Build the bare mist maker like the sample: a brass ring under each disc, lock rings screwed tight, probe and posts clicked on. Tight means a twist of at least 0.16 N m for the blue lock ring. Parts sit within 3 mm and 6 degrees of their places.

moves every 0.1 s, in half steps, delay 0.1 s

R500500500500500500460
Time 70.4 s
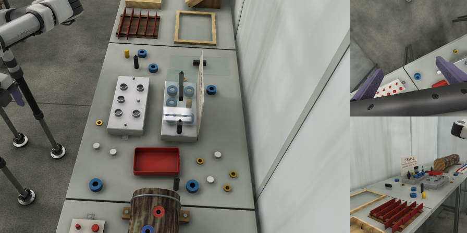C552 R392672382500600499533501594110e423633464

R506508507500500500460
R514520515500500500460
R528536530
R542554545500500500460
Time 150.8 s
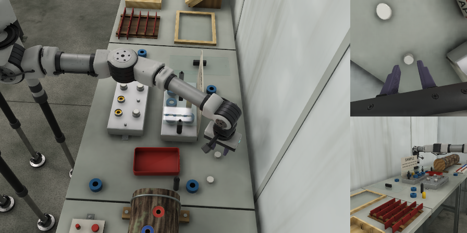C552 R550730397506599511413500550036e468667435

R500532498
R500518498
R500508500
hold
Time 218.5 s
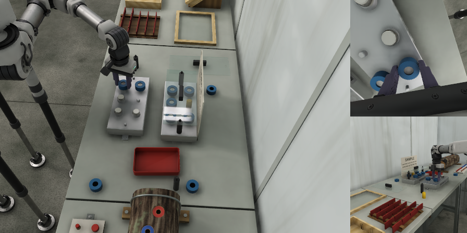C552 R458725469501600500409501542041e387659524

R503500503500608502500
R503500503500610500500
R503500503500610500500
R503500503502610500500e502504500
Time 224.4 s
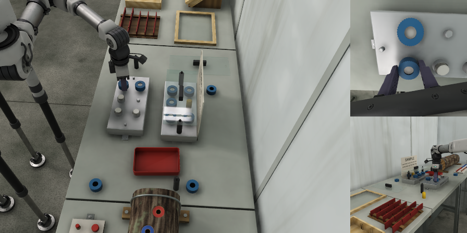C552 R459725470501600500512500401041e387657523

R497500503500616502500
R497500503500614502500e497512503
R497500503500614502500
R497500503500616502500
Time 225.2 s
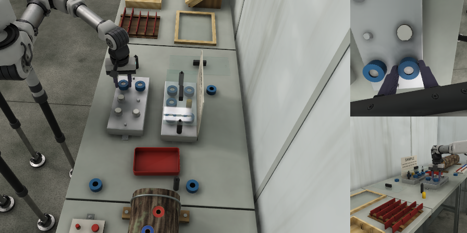C552 R458726469501600500400501502041e386659524

R499500504500616502500e502506500
R499500504500612502500
R501500504502602501500
R501500504502590501500
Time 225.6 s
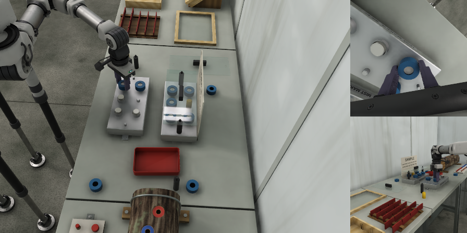C552 R458726470501600499435501576041e386660524

R501500504500580500500
R501500504500572500500
R500500502502562500500
R499500502502550500500
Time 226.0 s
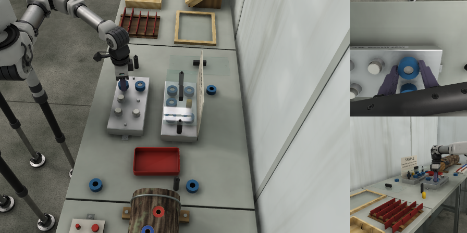C552 R458726470500600500488500599042e386661524

R499500502500530500500
hold
hold
R500500502502502501510
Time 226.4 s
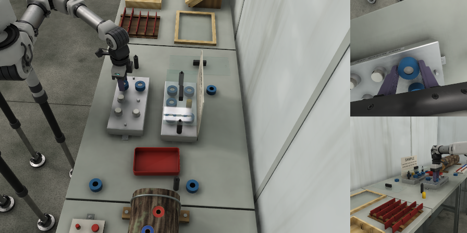C552 R458726470501600500511500599042e386661524

R500500502502502500509
R500500502500502500500
hold
hold
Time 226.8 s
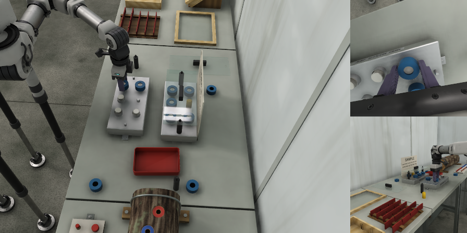C552 R458726470500600500511500599050e386660524

hold
hold
hold
R500480500
R499460496500494500504e501484498
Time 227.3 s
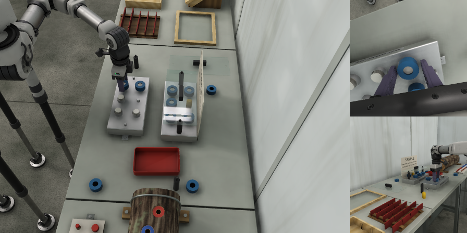C552 R458725470500600500512500599050e387660524

R497442480500474500500e509472496
R495436456500454500500e525460492
R492454426502436500500e548462488
R490482402502424500500e570464482
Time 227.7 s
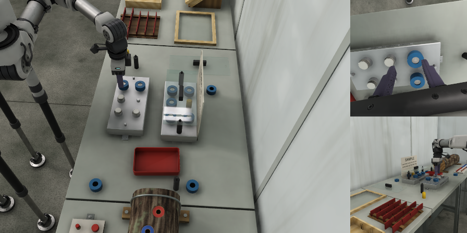C552 R457713463500600501487499599054e389654523

R489504391500412500500
R489516389500406500500e591456467
R488520394500404500500e592448456
R487520398500404498500
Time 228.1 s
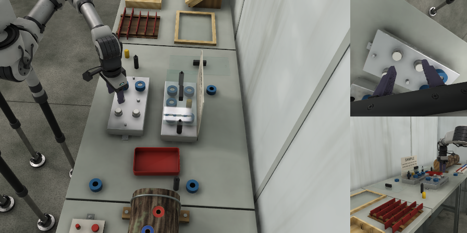C552 R455714440500600501430499571054e406646517

R487518400500402498500
R490518402500402498500
R489518400500400498500
R489518398500398498500
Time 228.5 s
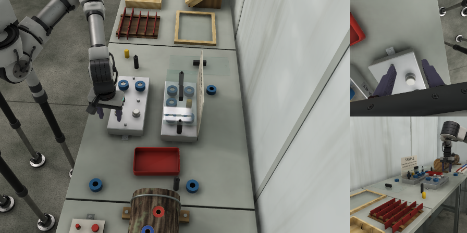C552 R452718418500600501400500506054e427637504

R488520396498400499500
R488520396498402499500e581500403
R488518394500404498500e584542409
R489520391500406498500e578548400
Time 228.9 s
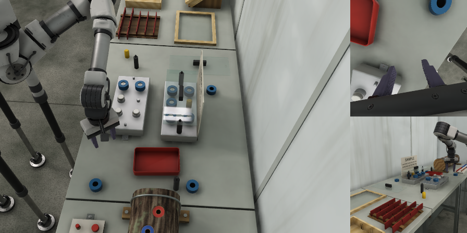C552 R449722396500600501422500438054e446634483

R487520392500414498500e563524389
R488518396500422498500
R489516408500436498500
R493514432500456500500
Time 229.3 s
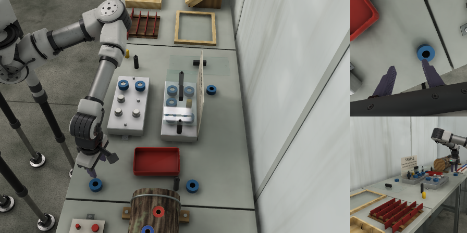C552 R447727373500600501472501404054e460640459

R496508458498476500500
R498502482498490499500
hold
R500500502500500500500
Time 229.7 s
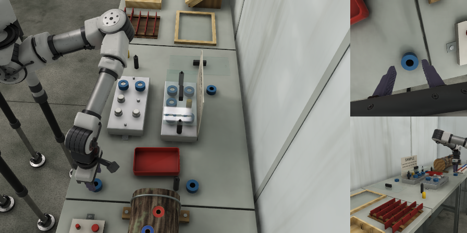C552 R446728365500600500488500401054e463642448

hold
R500508500
R498522499500502500500
R495534497
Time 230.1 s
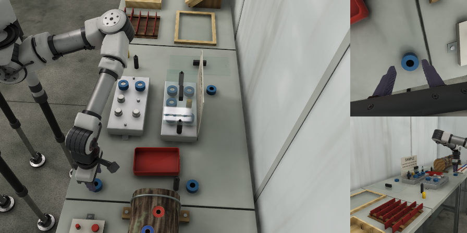C552 R446729365500600500488500401054e463642448

R498540499
R498536500
R500520500
R500506500
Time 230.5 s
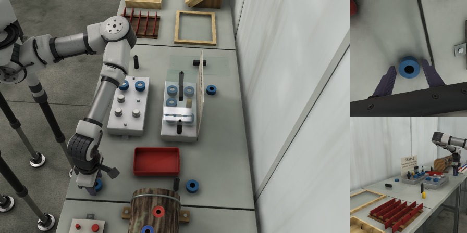C552 R445737365500600501487500401054e465646446

hold
R500500500500500500481
hold
hold
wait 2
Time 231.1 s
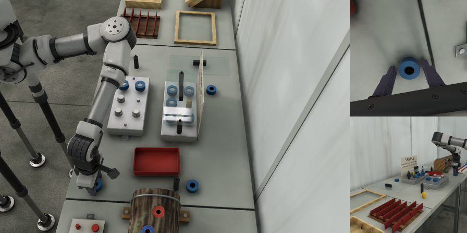C552 R445737365500600500487500401050e465646446

hold
hold
R500500500500500500493
hold
R500500500500500500504
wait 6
R501486504500496500500
R501470514500490500500
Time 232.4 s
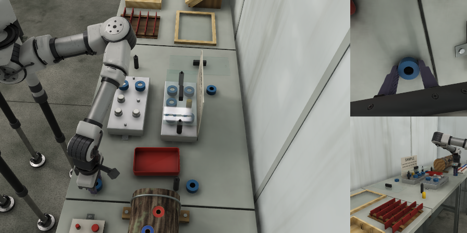C552 R445737365500600500488500401041e465646446

R507462544500474500500
R513464575500458500500
R515466593500440500500e462478609
R515470601500428500500e455504617
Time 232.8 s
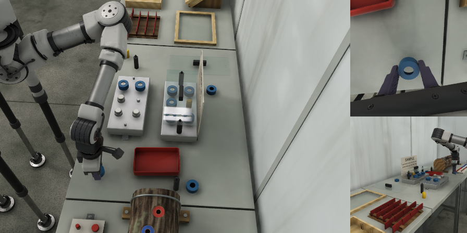C552 R447729376500600500512500401041e461641457

R518472605502422500500e445500617
R518472605502418501500e436502613
R516472605502416501500e427506609
R516474605502416500500e416496600
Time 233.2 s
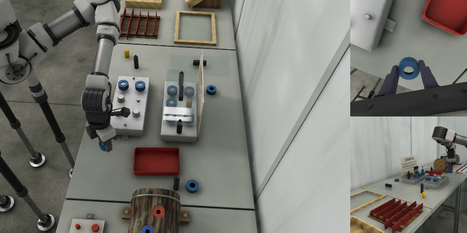C552 R451723399500600500566500425041e449640482

R518474605502418500500
R518474605502420500500
R516478603500430500500
R514486597500440500500
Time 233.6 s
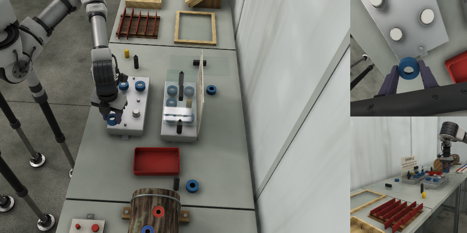C552 R455717422500600500597500476041e429637502

R512500573502458500500
R509512545502474500500
R505512519
R501504506500496500500
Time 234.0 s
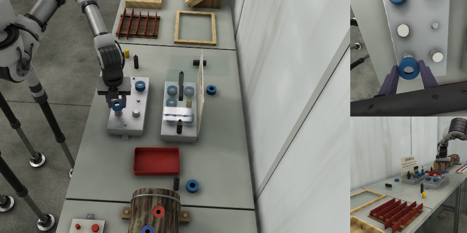C552 R457718436500600500600500504041e414636510

Re501510504
hold
hold
R500514498
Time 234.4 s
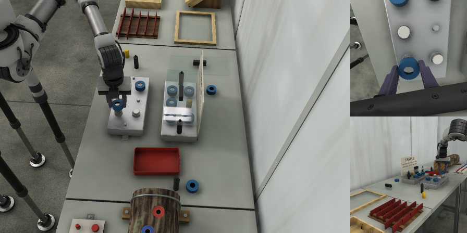C552 R457718436500600500600500505041e414637511

R497526497
R498526499
R500520500
R500516500
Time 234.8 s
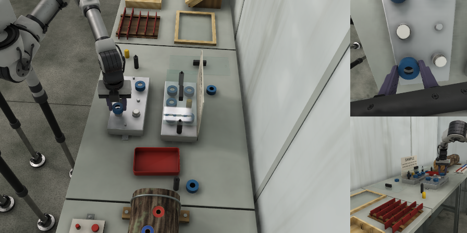C552 R457722436500600500600500505041e415639511

R500512500
R500510500
R500508500500504498500
R500506500500526500500
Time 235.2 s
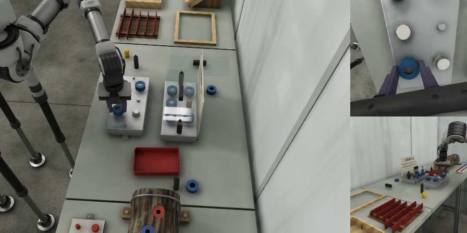C552 R457725436500600500600500505041e416640511

R502506500500552500500
R502506500498580500500
R502506500498602500500
R502506500500612500500
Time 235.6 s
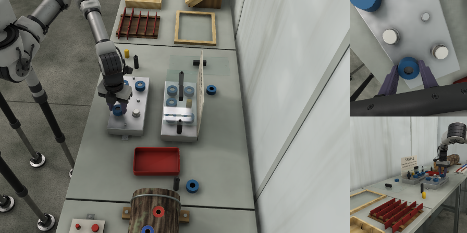C552 R457725436500600500592500461041e416641512

R500506500500614500500
R500506498498614500500
R500506498498614500500
R500506498500614500500
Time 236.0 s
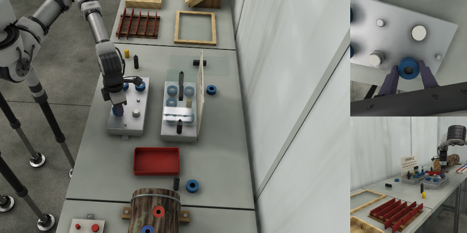C552 R457725436501600500532500405041e416644513

R500506498500614502500e502522508
R500506498499614502500
R500506498499614502500
R500506498500614502500
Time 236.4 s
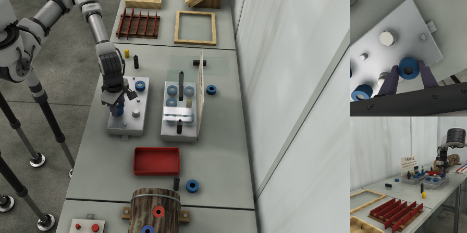C552 R457725436501600500451500413041e416647513

R500506498499612502500
R500506498499612502500
R500504498498614500500
R500504500498614500500
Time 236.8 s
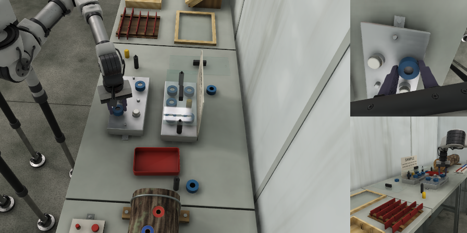C552 R457725435501600500403501477041e416649514

R500504500499614502500
R500504500499614502500
R500504500499614502500
R500504500500614502500
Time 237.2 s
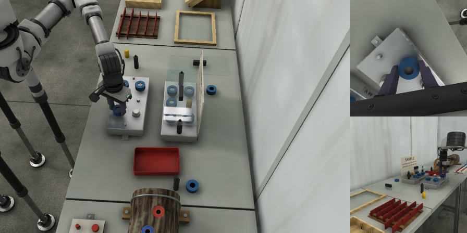C552 R457725436501600500418501558041e416651514

R500504500500614502500e504518501
R500504500500614502500
R500504500500614502500
R500504500500614502500
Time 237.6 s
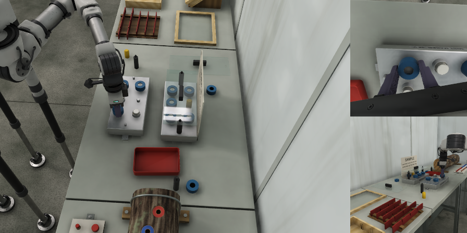C552 R457725436501600500488500599041e416654515

R500504500500612502500
R500504500500612500500
R500504500500606500500
R500504500500568500500
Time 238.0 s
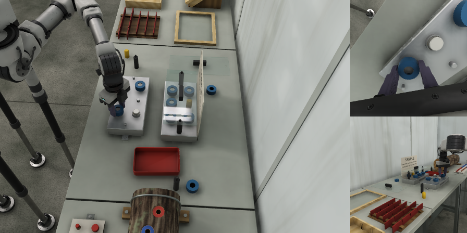C552 R457725436501600500565500576041e416655515

R500504500500526500500
hold
hold
R500504498500500500510
R500504498500500500509
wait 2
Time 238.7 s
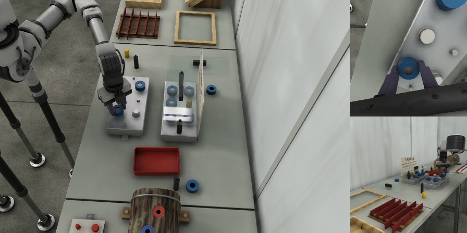C552 R457725436501600500579499561041e416656515

hold
hold
R500498502500496500500
R500498500500470500500
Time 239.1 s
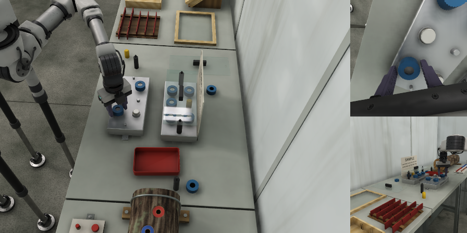C552 R457725435501600500579500561050e416656515

R502498500500438500500
R500498500500412500500
R500498500500396500500e498496500
R500500500500390500500
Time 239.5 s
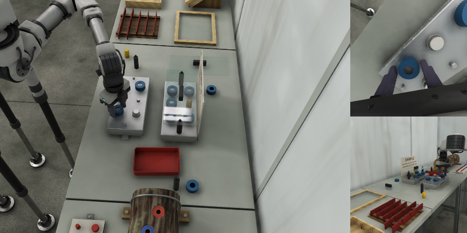C552 R457725436501600500548500588050e416655515

R500500500500388500500
R500500500500388500500
R500500500500388500500
R500500500500388500500e501496498
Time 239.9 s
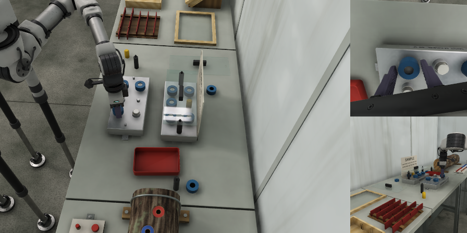C552 R457725436501600500468501595050e416653515

R500500500500388500500
R500500500500388500500
R500500500502388500500
R500500500500388500500
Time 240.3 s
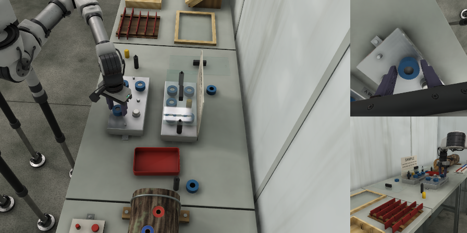C552 R457725436501600500408501539050e416651514

R500500500500388500500
R500500500500388500500
R500500500500388500500e500494498
R500500500500388500500
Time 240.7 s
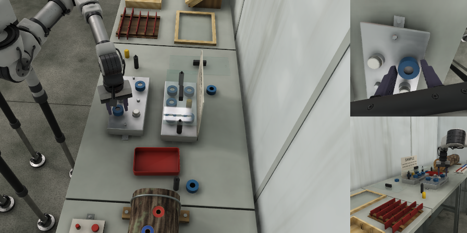C552 R457725436500600500409500458050e416648514

R500500500500388500500
R500500500502388500500
R500500500502388500500
R500500500500388500500e500492498
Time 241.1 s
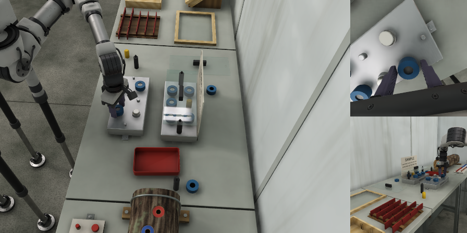C552 R457725436500600500471500404050e416646513

R500500500500394500500
R500500500500416500500
R500500500500442500485
R500500500500470500500
